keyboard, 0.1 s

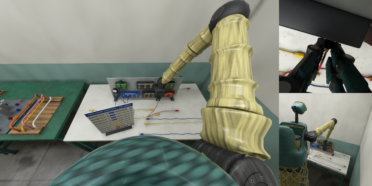R 189 757 588, 0 100 3, 100 0 1, 14. Base. Head -16 49. Camera 873, 0 75 66, 100 0 0

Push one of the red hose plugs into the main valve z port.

> x14
